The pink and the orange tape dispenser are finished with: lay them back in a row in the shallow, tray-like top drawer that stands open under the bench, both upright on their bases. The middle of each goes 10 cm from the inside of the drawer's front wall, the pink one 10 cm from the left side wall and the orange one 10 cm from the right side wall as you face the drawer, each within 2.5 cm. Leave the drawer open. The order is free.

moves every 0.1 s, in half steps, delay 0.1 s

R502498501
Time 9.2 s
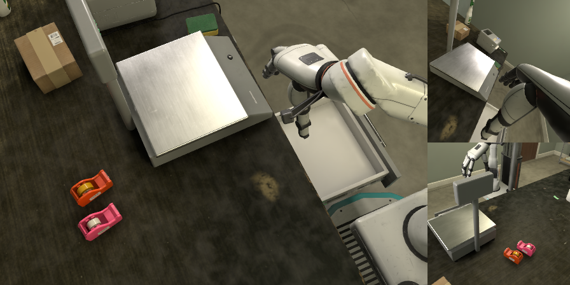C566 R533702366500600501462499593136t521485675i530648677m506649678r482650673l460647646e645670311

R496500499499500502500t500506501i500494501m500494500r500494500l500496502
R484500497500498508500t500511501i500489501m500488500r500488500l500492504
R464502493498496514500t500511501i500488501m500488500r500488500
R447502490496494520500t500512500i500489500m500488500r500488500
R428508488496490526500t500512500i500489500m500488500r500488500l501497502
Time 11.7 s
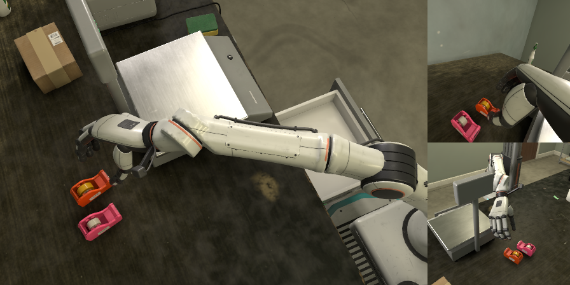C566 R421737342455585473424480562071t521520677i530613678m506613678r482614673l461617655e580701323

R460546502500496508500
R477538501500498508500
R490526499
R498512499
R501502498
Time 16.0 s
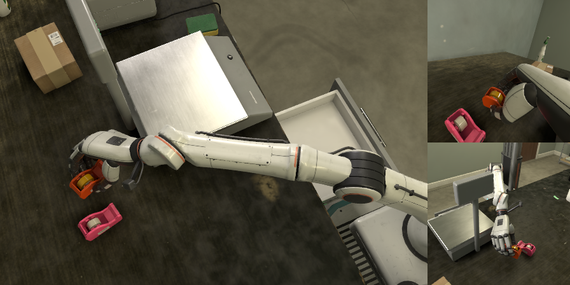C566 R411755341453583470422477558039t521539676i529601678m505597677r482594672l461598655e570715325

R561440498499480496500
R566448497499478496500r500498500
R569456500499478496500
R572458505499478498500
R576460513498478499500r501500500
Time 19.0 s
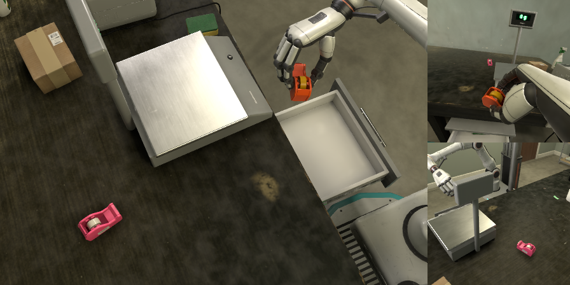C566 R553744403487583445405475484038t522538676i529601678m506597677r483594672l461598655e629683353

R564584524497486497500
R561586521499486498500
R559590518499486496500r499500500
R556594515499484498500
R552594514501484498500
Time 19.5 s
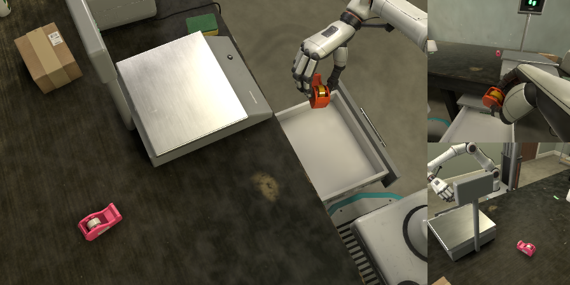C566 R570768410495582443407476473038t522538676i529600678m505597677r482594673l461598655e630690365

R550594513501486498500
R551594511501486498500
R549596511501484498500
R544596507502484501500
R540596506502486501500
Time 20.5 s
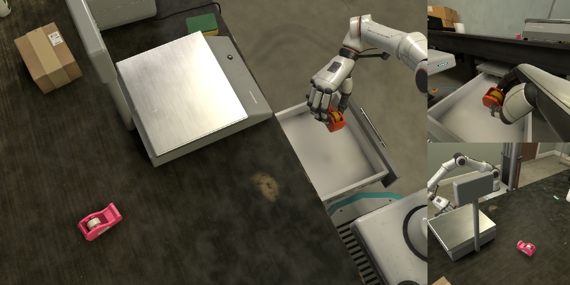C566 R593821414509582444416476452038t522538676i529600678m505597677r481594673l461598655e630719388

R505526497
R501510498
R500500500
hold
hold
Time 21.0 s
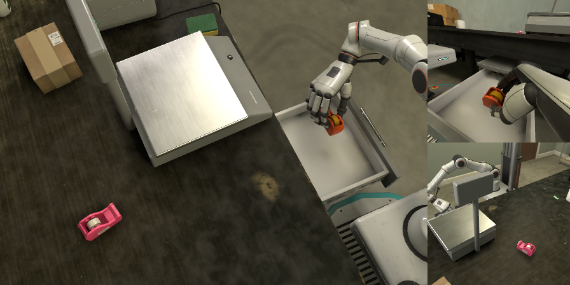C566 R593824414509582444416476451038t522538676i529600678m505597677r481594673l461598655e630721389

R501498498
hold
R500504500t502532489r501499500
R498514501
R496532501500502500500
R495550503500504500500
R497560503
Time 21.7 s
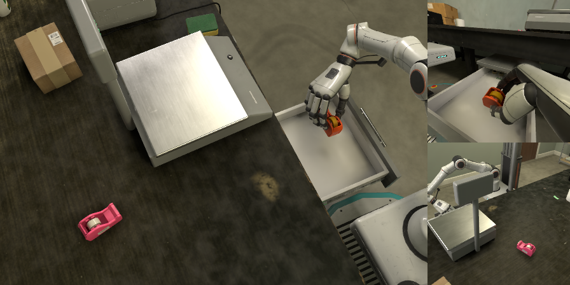C566 R593828415508582444416476452038t521538676i529600678m505597677r482594673l461598655e630723390

R498556499502502501500
R500546500
R500536500
R500528500
R501516498
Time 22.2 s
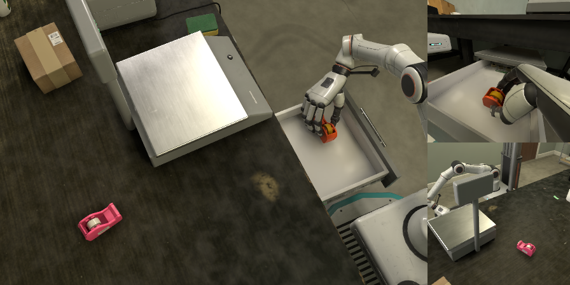C566 R592843415508582444415476453038t521538676i529600678m505597677r482594673l461598655e629734394

R502510499
hold
Rt502530491i500476494m501488496
hold
hold
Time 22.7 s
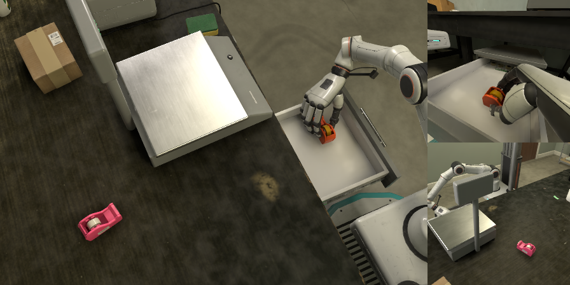C566 R592845415508583444415477453038t523540675i530602678m506598677r482594673l461598655e629735394

R503504497t500515496i499487497m500494498r500499500
R503502497t499500500i499500500m499500500r500501500
Rt500499500i500501500m500501500l500501500
Rt500499500i500502500m500502500r500502500l500502500
Rt500499500i500501500m500502500r500503500l500503500
Rt500498500i500502500m500502500r500503500l500504500
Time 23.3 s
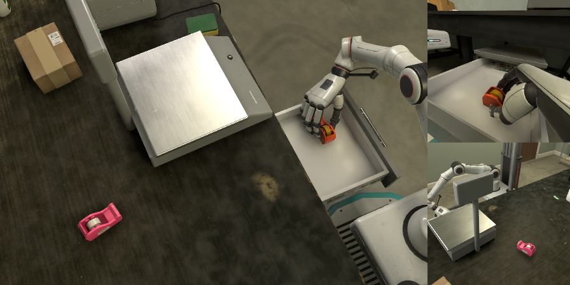C566 R592845415508583444415476453043t523537675i530605678m505600677r482596673l461599655e629735394

Rt499488500i500508499m500508500r500512500l500512500
R501498498t499484500i500512499m500510500r500514500l500513500
Rt499488501i500507500l500510500
Ri500500501
Rt499499501i500495501
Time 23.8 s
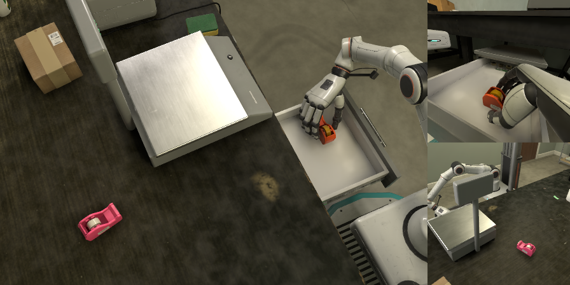C566 R592845415508583444415476453069t522522676i529615678m505611677r482611673l461614655e629735394

R499498498i500496500l500501500
hold
hold
R500500500
hold
R500492500
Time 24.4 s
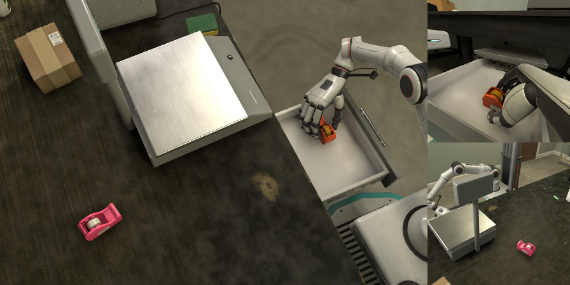C566 R592845415508583444415476453067t521522677i529611678m505611677r482612673l461615655e629735394

R502478501
R500456500
R498434501501502498500
R492414506501504496500
R485400508501506496500
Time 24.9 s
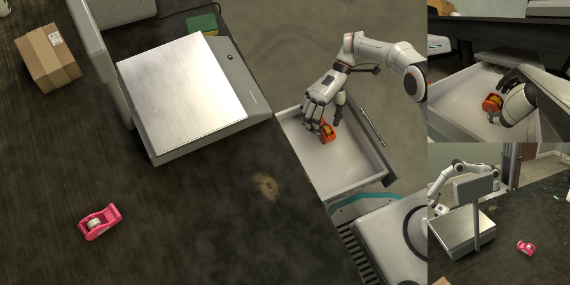C566 R591837415508583445414477454067t521522677i529611678m505611677r482612673l461615655e629728392

R478394510502508494500t500502500i500499500r500498500l500498500
R474392511502512492500t500507499i500496499m500499500
R469392507500514492500t500502500i500499500m500500501
R467394505500514492500t500507499i500496500m500498500
R466394502502516492500t500497500i500501500
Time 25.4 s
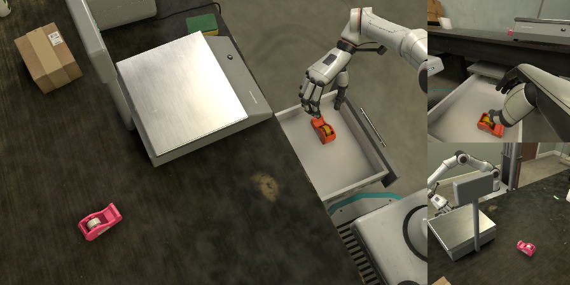C566 R585808418507584446409483461061t521526676i529608678m505611678r482610673l461613655e629710383

R465394498502516492500
R462396495502516492500
R459398492502516494500
R460398488504516495500
R457402485504516495500
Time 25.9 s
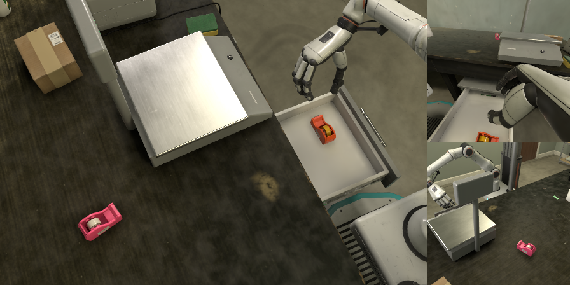C566 R574780417506585448403492475063t521524676i529609678m505609677r482610673l461613655e629696370

R451400481502516494500
R450406480501516496500
R444408479503516497500
R441414476503514497500
R435418474501514496500
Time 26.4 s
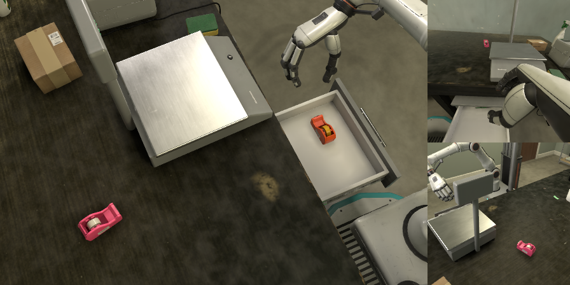C566 R560753413503586449400498490064t521524676i529609678m505609677r482610673l461613655e628686358

R430424470501514496500
R425430466503514497500
R417436464503514497500
R414444461501514496500
R412456458501514496500
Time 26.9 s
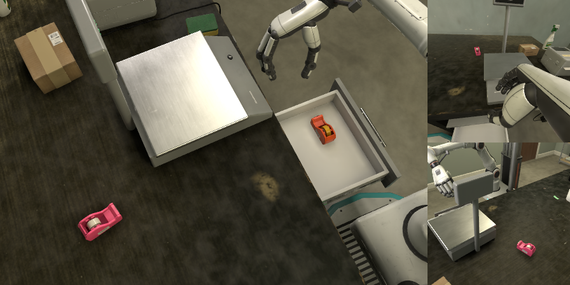C566 R540733404501587451400503503064t521524676i529609678m505609677r482610673l461613655e624682350

R409464455501514496500
R408472453502514494500
R405480448502514494500
R408486447503514497500
R408492445503516497500
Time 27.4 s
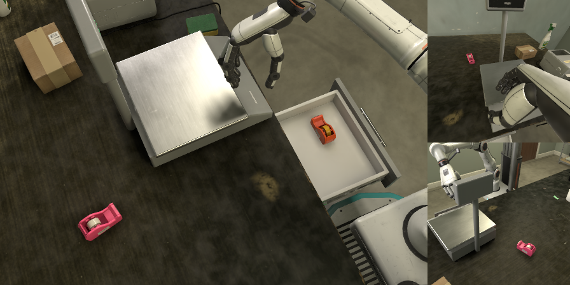C566 R514724391501587451402510516064t521524676i529609678m505609677r482610673l461613655e615684346

R409496443503516497500
R409500441503516497500
R409502441502516499500
R409504441502516499500
R412506440504516499500
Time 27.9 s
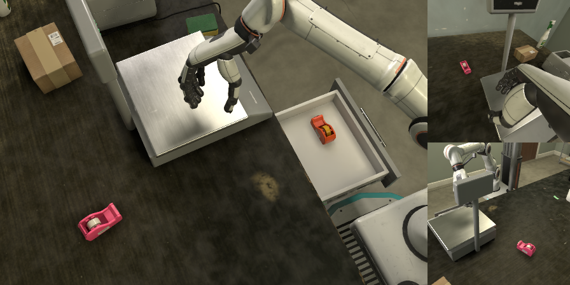C566 R488723375498588453406514530064t521524676i529609678m505609677r482610673l461613655e604687341

R411508435504518501500
R413510436503518503500
R415512436503520503500
R416514434503520503500
R416516432503522503500
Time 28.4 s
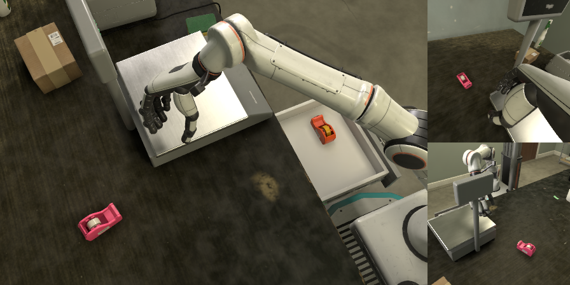C566 R464725358492589455412515546064t521524676i529609678m505609677r482610673l461613655e592693335

R418520433503522505500
R419522431504524507500
R422524432504526507500
R427524432503526509500
R429528432505526510500
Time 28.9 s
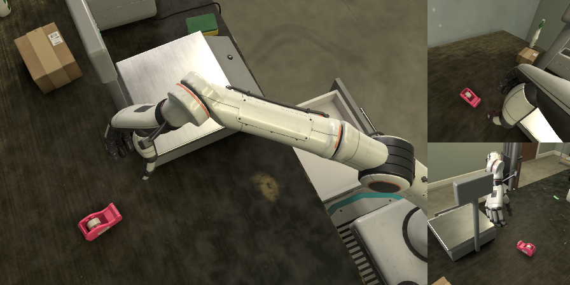C566 R441730339479589460424510564064t521524676i529609678m505609677r482610673l461613655e579703325

R436530436505524512500
R444534443503522511500
R456536453503518511500
R467540463503512509500
R479536473502508507500
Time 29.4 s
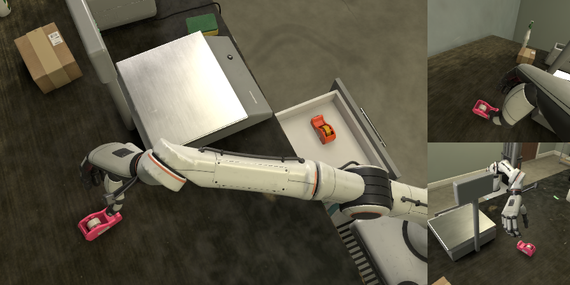C566 R423739323463588469439502579064t521524676i529609678m505609677r482610673l461613655e570713315

R490528486
R498518493
hold
hold
R502498501
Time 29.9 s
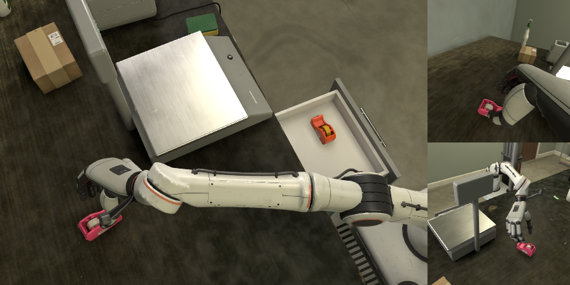C566 R420745319460587471441500581064t521524676i529609678m505609677r482610673l461613655e570713312

hold
hold
R502508499
R501520498
R495536494
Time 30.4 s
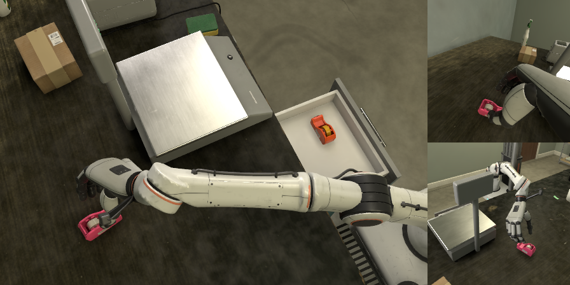C566 R419746319460587471441500581064t521524676i529609678m505609677r482610673l461613655e570713312

R494548494
R494556494
R494552494
R495544494
R497534495t500502500i500498500m500498500r500497500l500497500
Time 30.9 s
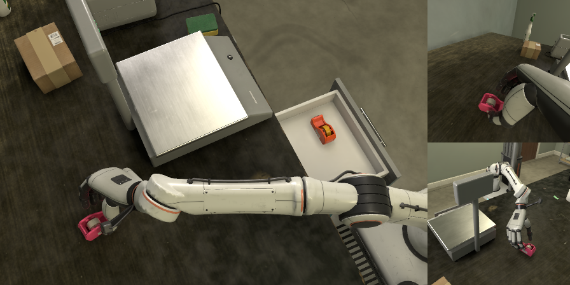C566 R417759318460587471441500581064t521524676i529609678m505609677r482610673l461613655e569714311

R499522498t500505500i500496500m500496500r500494500l500495500
R499514498m500496500l500495500
Rt500504500i500496500m500496500
Ri500499500m501500500
Rt501513498i500494499m500497499l500499500
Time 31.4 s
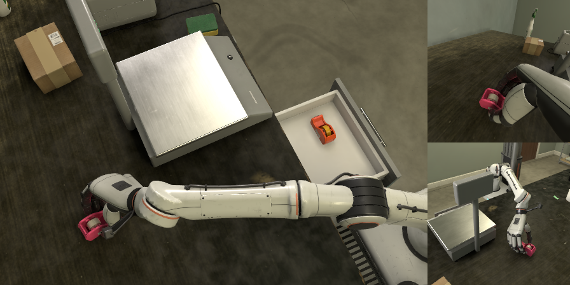C566 R416766317460587471441500581055t521528676i529605678m505605677r482604673l461608655e569715311

Rt500503500i500497500m500496500r500494500l500495500
Ri500492501m500490501r500489500l500490500
Rt499493501i500491501m500490501r500489500l500488500
Rt500499500i500497500m500499500r500498499l500497500
Rt501517497i500497498m500501499r500501499l500501500
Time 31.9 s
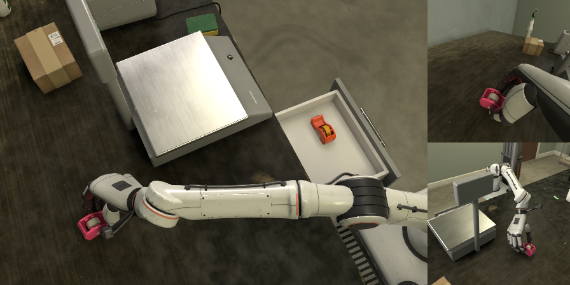C566 R416766317460587471441500581043t521531676i529596678m506596678r482595673l461598655e569715311

Rt503534492i500492497m500497498l500502500
Rt503539489i500483495m500492497r500495499
Rt503534489i500479494m501490496
Rt502535488i499476493m501487496r501493498l500497500
Rr501493498
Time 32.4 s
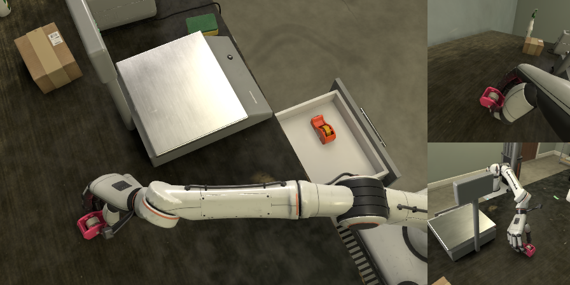C566 R416766317460587471441500581038t523538676i530598678m505598677r482596673l461598655e569715311

hold
hold
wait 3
R504498499
hold
R504496501
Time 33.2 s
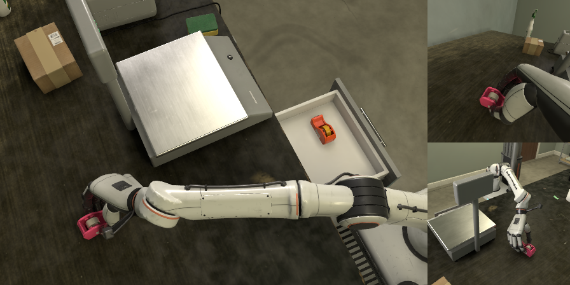C566 R416766317460587471441500581038t523537676i529598678m506597677r482595672l461595655e569715311

hold
hold
R506484502
R510468503t500536488i500477494
R517446507500498500500
R526432512499492498500
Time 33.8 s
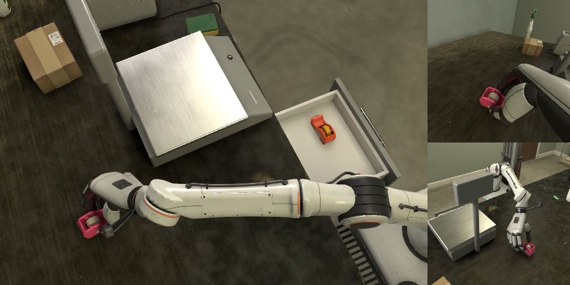C566 R417763318460587471441500581038t523537676i529597678m506597677r482595672l461595655e570714311

R539430516499484496500
R549436519499476496500
R555446519499472496500
R559454520499472496500
R561460521499472498500
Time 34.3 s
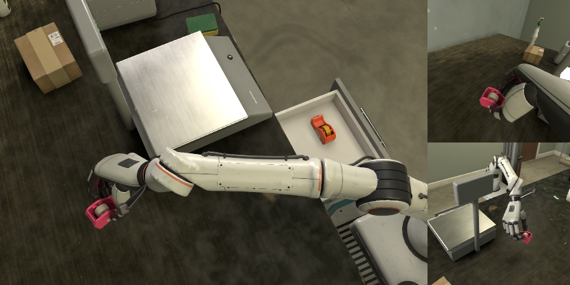C566 R428747322468588465429502570038t523537676i530597678m506596677r482595672l461595655e578702316

R564462522498472499500
R568464525498474499500
R571468526499476502500
R575474527499476502500
R581478529500476500500
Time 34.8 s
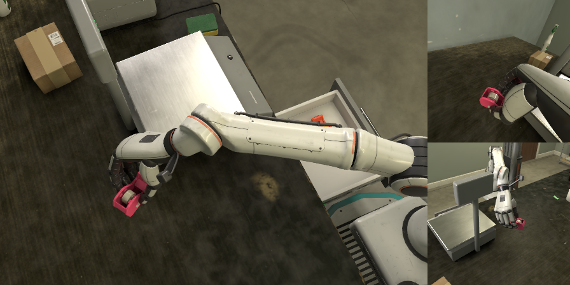C566 R445738328477588458414502551038t523537676i530597678m506596677r482595672l461595655e592689321

R587480529498476499500
R592484528496478499500
R596490529499478498500
R602492529499478498500
R604494528497478497500
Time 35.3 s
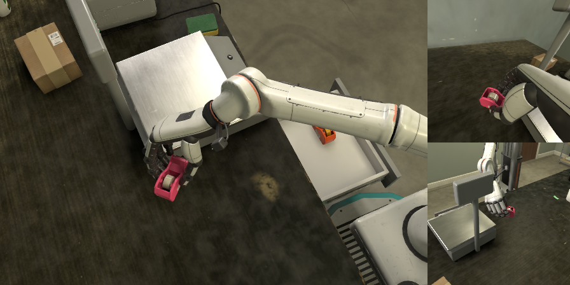C566 R469734336486588454405501531038t523537676i530597678m506596677r482595672l461595655e609679324

R605496526497478497500t499536488
R605500526499480498500
R607500527499480498500
R607502527499480498500
R607504527499482498500
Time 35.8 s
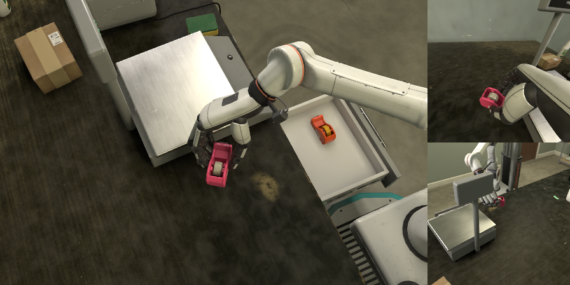C566 R498733343494587451401501514038t522537676i530597678m506596677r482595672l461595655e624674323

R605508526499484498500
R603510525499484498500
R605516526499482498500
R605522526501484498500
R601528527501486498500
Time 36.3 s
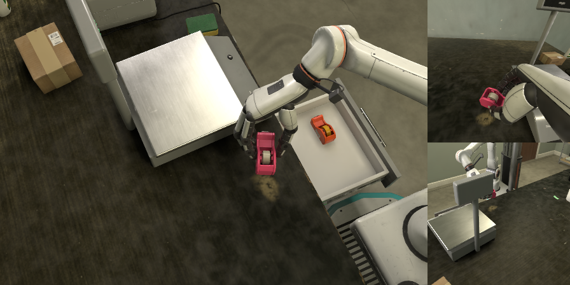C566 R526736351500587451400499499038t522537676i530597678m506596677r482595672l461595655e636671319

R600534529499484498500
R595544531499486498500
R591550532499488498500
R587556531499486496500
R582562532499486496500
